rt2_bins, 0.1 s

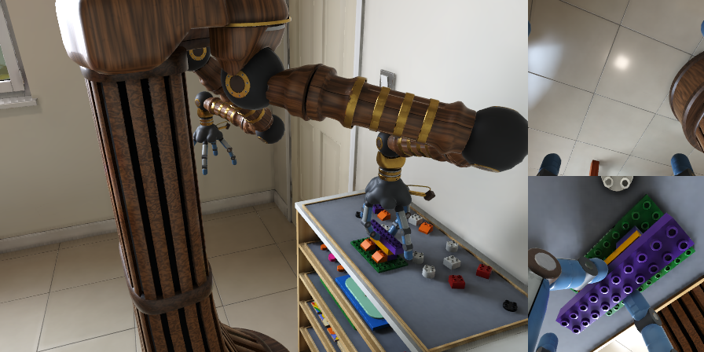R 491 -193 78, 0 0 -100, -99 11 0, 29, tips 0 -25 178, 116 0 177, 0 24 178, -115 0 177. L 251 730 15, 0 0 -100, 86 -50 0, 195, tips 0 110 179, 110 0 179, 0 -110 179, -110 0 179. Base. Camera -238 -1031 767, 36 83 -42, 91 -41 -4

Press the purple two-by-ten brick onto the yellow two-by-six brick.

0 128 128 132 128 128 128 206 128 124 129 132 128 125 128 133 129 123 128 126 128 128 128 128 128 128 0 128 128 128 128 128 128 128 128 128 128 128 128 128 128 128
